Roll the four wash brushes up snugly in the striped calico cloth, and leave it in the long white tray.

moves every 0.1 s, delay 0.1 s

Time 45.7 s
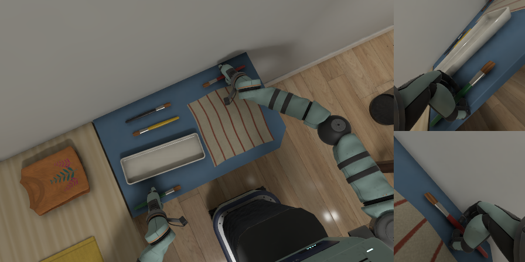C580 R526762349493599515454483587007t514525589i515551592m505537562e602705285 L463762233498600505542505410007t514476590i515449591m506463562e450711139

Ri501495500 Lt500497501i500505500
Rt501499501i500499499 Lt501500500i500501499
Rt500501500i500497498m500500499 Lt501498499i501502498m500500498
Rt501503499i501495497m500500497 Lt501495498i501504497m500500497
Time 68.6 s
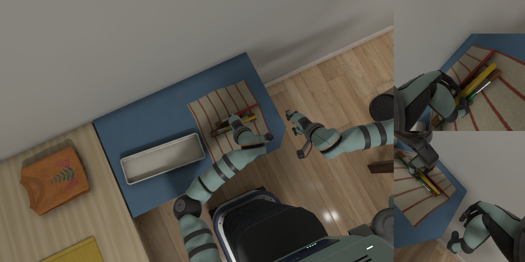C580 R583746298498600505460495591015t514520590i514559591m505536562e666684279 L534759300498600504545505411004t514474590i516453592m506462553e492729225

L500498499
Lt500496498i500503499
L500497499t499500500i500501500
R495499495 L500495498t500501500i500499500
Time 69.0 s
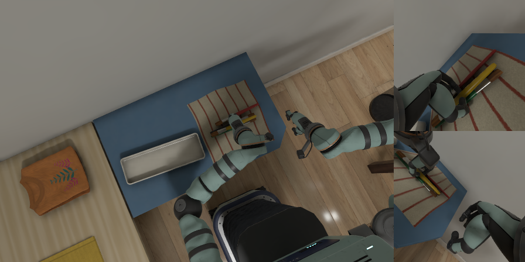C580 R583746298498600505460495591015t514520590i514559591m505536562e666684279 L534758300498600504545505411004t514474590i515452592m506462553e492729225

R488500489501500500500 L500493498t500502500i500498500
R480504483502500501500 L499488498t500503500
R473509478502501501500 L498480496t500506500i499492500m500501503e497493503
R473512478 L494478487501501500500t500506500i499490499m500501506e490496498
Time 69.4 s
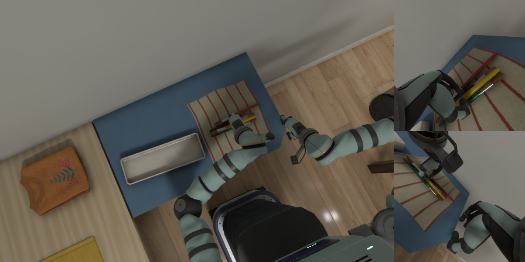C580 R575748291497600507460493592015t514520590i514559591m505536562e657690284 L534754299498600504545505411009t514478591i515449592m506462553e491727226

R477514481 L488482472501502501500t500503500m500502506e482505488
R484513485 L484489461501502501500m500500505e478512479
R489509490 L483495456501502501500m500500504e476513474
R494505494 L483499455500502501500
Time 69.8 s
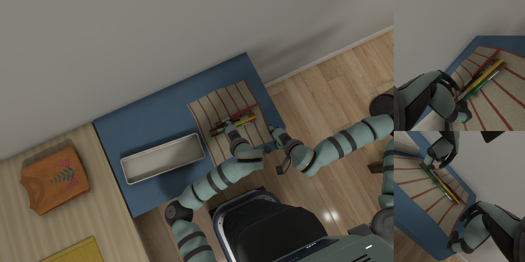C580 R568754286497600507461492592015t514520590i514559591m505536562e647697287 L528749285497600507542508409016t514481591i514441591m506464560e482731218

R498502496 L483502456500502500500
L484507461500501500500
R500499499 L487512467
L491513475
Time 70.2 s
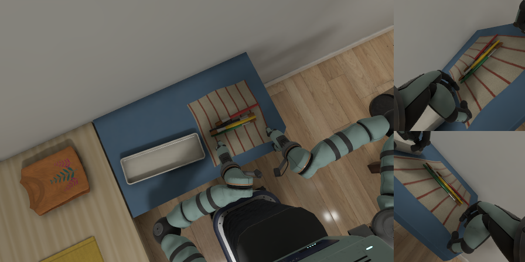C580 R567755285497600507461492592015t514520590i514559591m505536562e646698287 L521752268497600508540508409016t514481591i514441591m506464562e473737204

L494510484
L496506491
L499502495
hold
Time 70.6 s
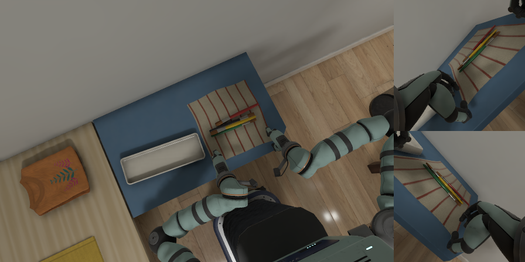C580 R567755285497600507461492592015t514520590i514559591m505536562e646698287 L519755263497600507540508409016t514481591i514441591m506464562e471738199

hold
hold
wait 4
R499498510500498500500t500505500i500495500
R498498522500496500500
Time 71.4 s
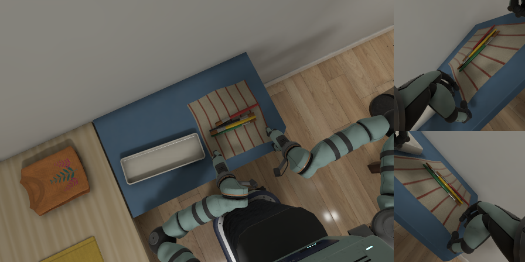C580 R567755287497600507460492591014t514521590i514558591m505536562e647697287 L519755263497600507540508409016t514481591i514441591m506464562e471738199

R498497532500495500500i501495500e510489498
R496497539499493500500i501495500
R495496542499493500500i501495500
R495497543500493500500t500502500i500495500 L501499499
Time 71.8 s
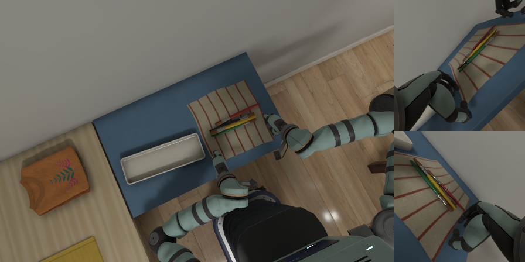C580 R565755303497600505451494587006t514525590i515551592m505536562e651693287 L519755263497600507540508409016t514481591i514441591m506464562e471738199

R495500541500494500500t500503500i500495500
R494503537500495500500i500495500
R493507528500497500500t501503500i501495500 L500498499
R493511518t501503500i501495500
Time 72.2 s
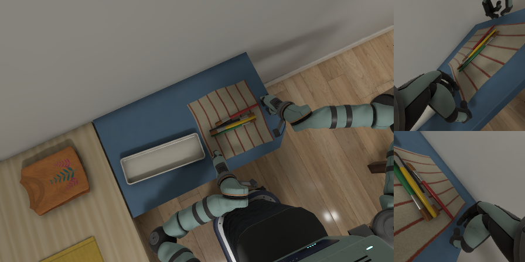C580 R563757319497600504445495583001t514528590i516546592m505536562e649694287 L519755264497600507540508409016t514481591i514441591m506464562e471738199

R495511509t500504500
R499508503t500504500
R500504499t500504500
R500501498t500504500
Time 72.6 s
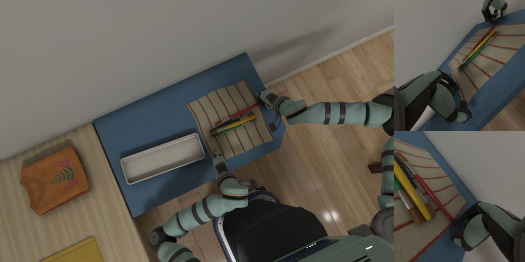C580 R562761322497600504445495583000t515532591i516543592m505536562e647696287 L519755264497600507540508409016t514481591i514441591m506464562e471738200

R500499499t500505500
Rt500501499i500498499e498497501
Rt500502498i500497498m500500498
Rm500500497
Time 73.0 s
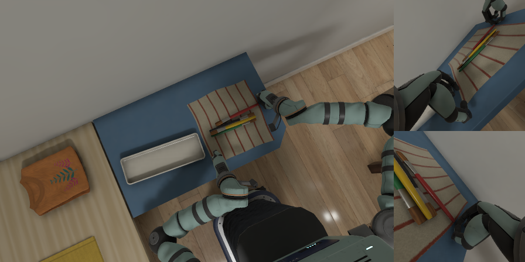C580 R562761322497600505445495583000t514533591i516543592m505536562e646696288 L519755264497600507540508409016t514481591i514441591m506464562e471738199

Rt501502499
R498499498m500500498
R494499496m500500498
R490498494
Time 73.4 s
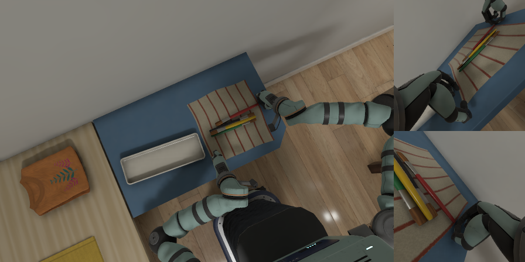C580 R560761322497600504445495583000t515533590i516542592m506537559e645696288 L519755264497600507540508409016t514481591i514441591m506464562e471738200

R488498493
R488498492m500500499
R489498493
R491498493t500502499
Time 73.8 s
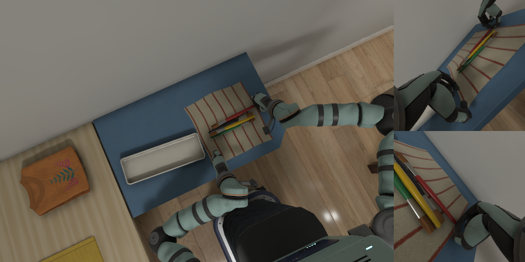C580 R555761319497600504445495583000t515533590i516542592m506537557e641697289 L519755264497600507540508409016t514481591i514441591m506464562e471738200

R493498494
R494499495t501503499i501496498
Rt501504498i501495497m500500499
R499498498m500501498
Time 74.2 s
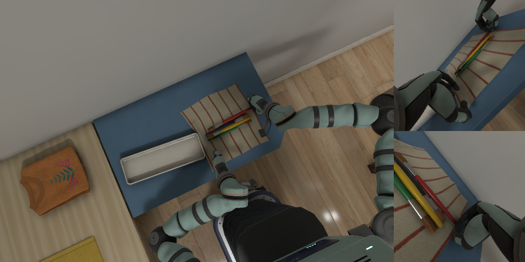C580 R553761317497600504445495583000t515533590i516542591m506537557e639698289 L519755264497600507540508409016t514481591i514441591m506464562e471738200

hold
Rm500500498
Rm500500499
Rm500500499
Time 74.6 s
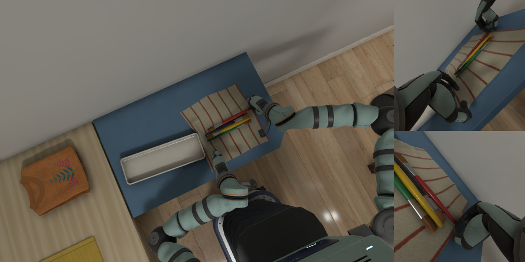C580 R553761317497600504445495583000t515533590i516542591m506537555e639698289 L519755264497600507540508409016t514481591i514441591m506464562e471738200

R502498500
R506497502
R508497502
hold
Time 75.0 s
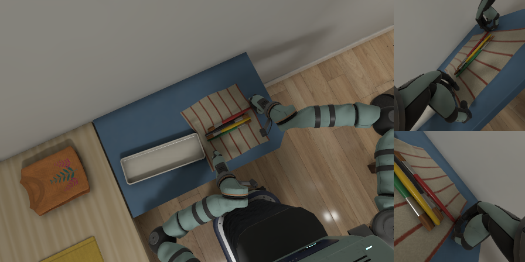C580 R555761318497600504445495583000t515533590i516542591m506537554e641697289 L519755264497600507540508409016t514481591i514441591m506464562e471738200

hold
Ri501497498
Rt500502499i500498499
Ri500499499m500500501
Rm500500502
R500493500t500501499
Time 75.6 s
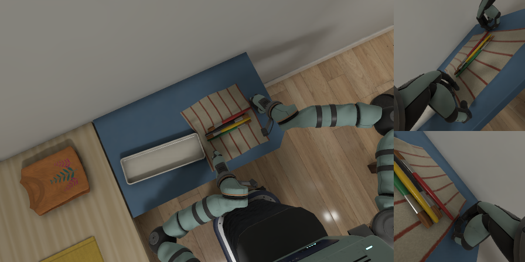C580 R555761318497600504445495583000t514533590i516542591m506537555e641697289 L519755264497600507540508409016t514481591i514441591m506464562e471738200

R499484500
R493481504m500500501
R481488513
R471495519
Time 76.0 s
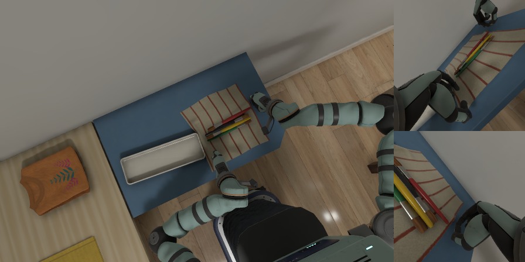C580 R553755320497600504445495583000t514533590i516542591m506537556e638695290 L519755263497600507540508409016t514481591i514441591m506464562e471738200

R469499520e465503503
R474503517e469504501
R484511510
R493514504
